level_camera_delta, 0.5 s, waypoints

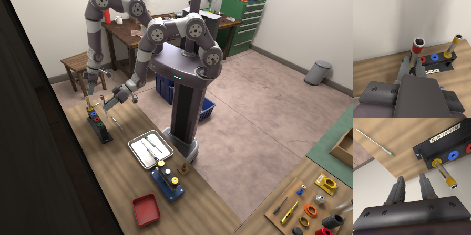R -458 694 889, -28 93 -22, 39 -10 -91, 36. L -315 669 730, -72 50 -48, -38 29 88, 16. Base. Camera 1625, 6 70 71, 100 -9 0

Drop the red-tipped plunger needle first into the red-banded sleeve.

R471602545497434521500 L482498518532502514484 B500500500
